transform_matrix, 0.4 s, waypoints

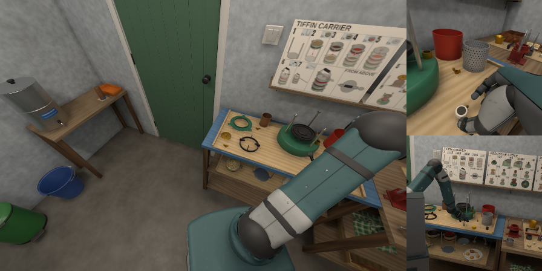R 309 -482 64, 54 -12 -84, -22 -98 0, 25, tips 15 19 124, 15 75 125, 6 43 74. Base. Camera 17 161 773, 65 -10 -75, -15 -99 0
matrix: 0.815 -0.218 0.537 0.309 -0.183 -0.976 -0.117 -0.482 0.549 -0.002 -0.836 0.064; gripper: 0.025; thumb: 0.015 0.019 0.124; index: 0.015 0.075 0.125; middle: 0.006 0.043 0.074
base: 0.000 0.000 0.000

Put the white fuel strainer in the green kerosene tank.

matrix: 0.820 -0.198 0.537 0.325 -0.167 -0.980 -0.107 -0.492 0.547 -0.002 -0.837 0.042; gripper: 0.026
